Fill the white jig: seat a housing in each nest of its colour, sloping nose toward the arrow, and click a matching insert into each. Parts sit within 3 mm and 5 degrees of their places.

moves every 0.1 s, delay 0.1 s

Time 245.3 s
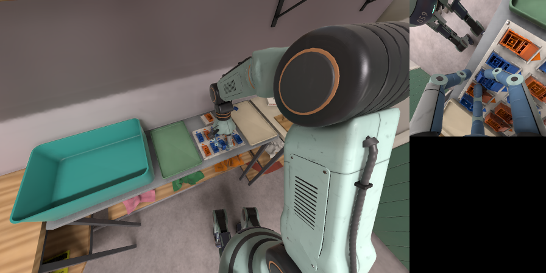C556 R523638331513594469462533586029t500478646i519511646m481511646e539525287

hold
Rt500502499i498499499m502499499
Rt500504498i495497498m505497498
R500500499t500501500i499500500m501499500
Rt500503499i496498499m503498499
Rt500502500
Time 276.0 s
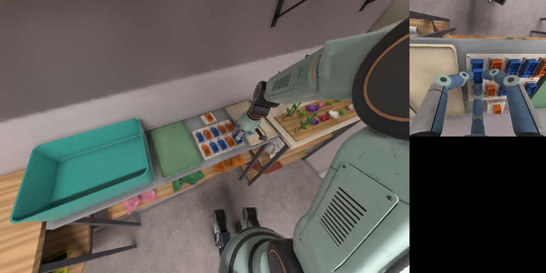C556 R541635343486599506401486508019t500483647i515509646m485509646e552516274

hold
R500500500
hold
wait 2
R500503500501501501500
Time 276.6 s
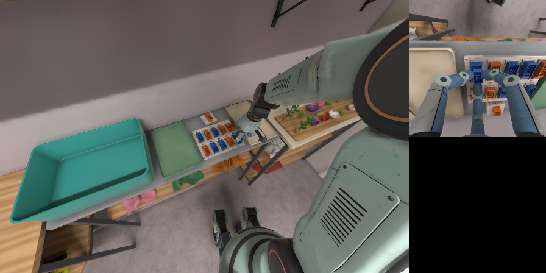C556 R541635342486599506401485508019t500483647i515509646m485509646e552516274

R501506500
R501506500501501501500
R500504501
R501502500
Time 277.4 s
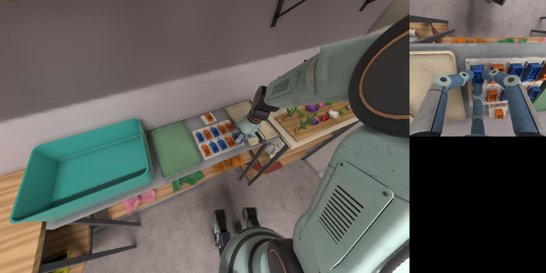C556 R542638342489599504401489510019t500483647i515509646m485509646e551517277

R497502502493501491500t500504499i496497498m504498499
R499501501496500494500t500501500i499499500m501499500
Rt500499500i501501500m499501500
Rt500497500i503502500m497502500
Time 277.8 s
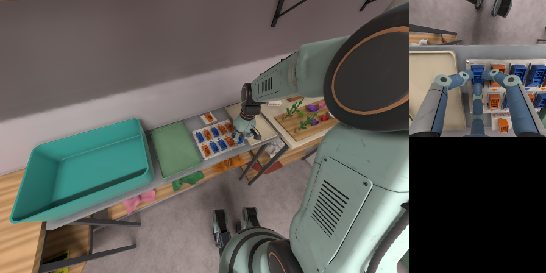C556 R541639342500600497401501511020t500482647i515509646m484509647e549519280

Rt500495500i505502500m496503500
Rt500494500i505502500m495503500
Rt500497499i503501500m497501500
hold
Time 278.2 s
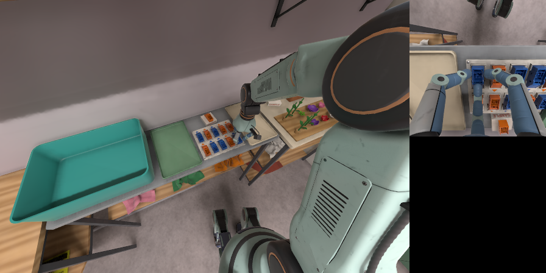C556 R541639342500600497401501511029t500477647i519511647m481511647e549519280

hold
R500499500
R500497500
hold
hold
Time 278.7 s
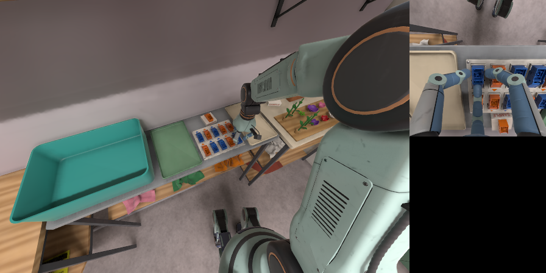C556 R541638342500600497401501511031t500476646i521512646m479511647e549519280

hold
R500500498507501503500
R502500494513501505500
R505500487510500504500
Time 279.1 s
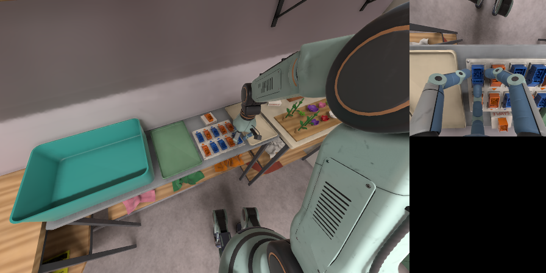C556 R541638342497600504401497512031t500476646i521512646m479511647e551516275

R505502483
R504505488
R502507495
R500510499
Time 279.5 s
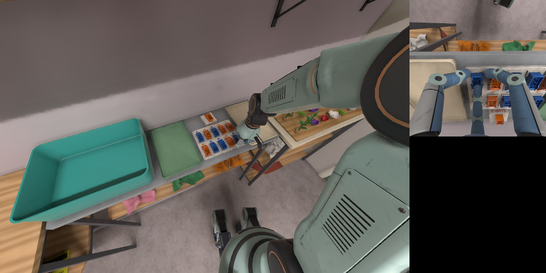C556 R543639337495599510401494512031t500476646i521512646m479511647e551514271

R500511500
R500515499m499501501
R500517498
R500516498m497502504
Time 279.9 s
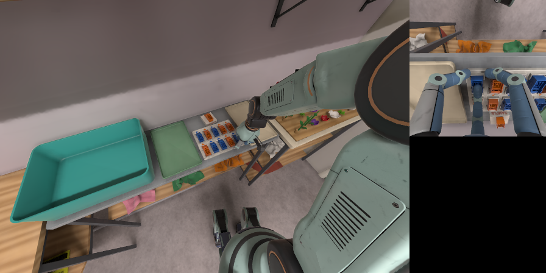C556 R543641338495599511401493511030t500476646i521512646m482511643e551515273

Rm495503507
Rm493504508
Rm492505510
Rm490506511
R501509497m489507511
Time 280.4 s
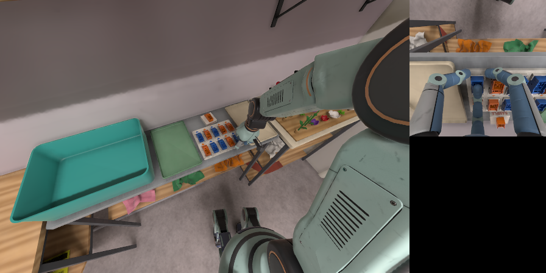C556 R543642338494599512401493511028t500476646i521512646m484509640e551515273

R501503497m487508511
R500498497m486508510
R499493499
R499490501m489507504
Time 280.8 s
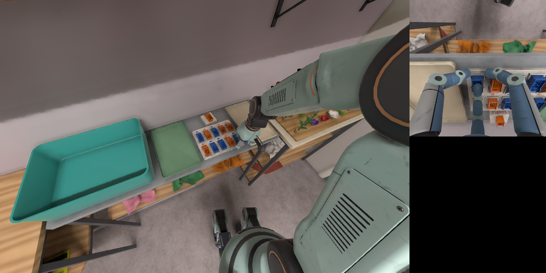C556 R543640337495599511401493512033t500476646i521512646m478513650e551514271

R500488501t500499500m499501499
R500480500t500488500i510506500m496502495
R500471501m498501495
R497464503
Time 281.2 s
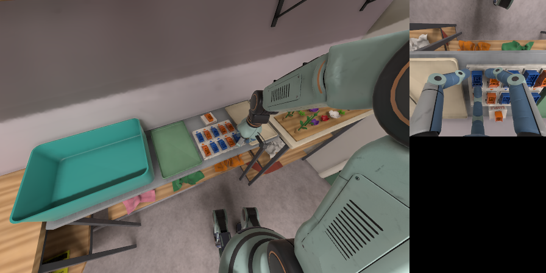C556 R543632337495599510401494511045t500470646i525514647m471517649e552512265

R493460505499500500500
R486464510498500499500
R478472517497500498500
R470484522496500498500
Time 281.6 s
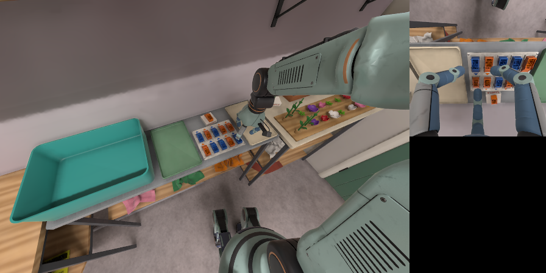C556 R540618339496600508401495511055t500465646i530518647m469518647e552510261

R464491526495500499500
R466498524496500499500
R471502521497500499500
R480504514498500499500
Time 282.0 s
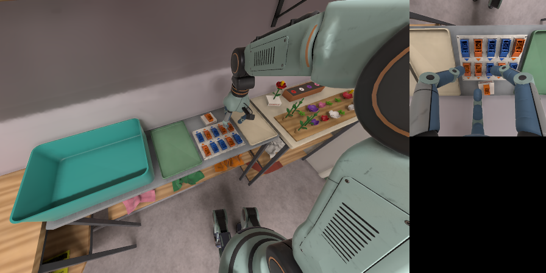C556 R526613348498600502401498512055t500464646i531518647m469518647e547514271

R490505507
R496504503
hold
hold
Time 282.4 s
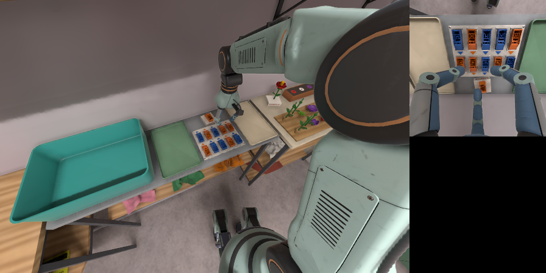C556 R520615352500600500401500512055t500464646i531518647m469518647e544518277

hold
hold
hold
hold
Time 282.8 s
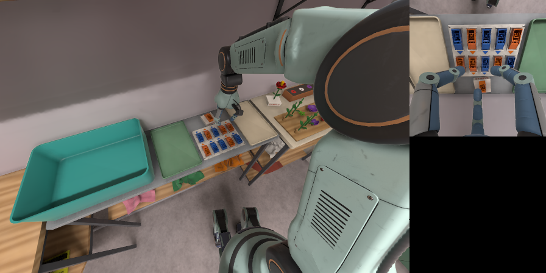C556 R520615352499600500401499512055t500464646i531518647m469518647e544518277

hold
hold
hold
hold
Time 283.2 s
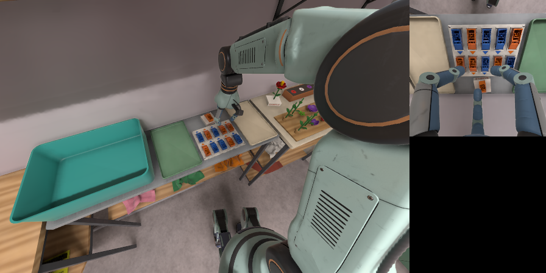C556 R520615352499600500401499512055t500464646i531518647m469518647e544518277

done
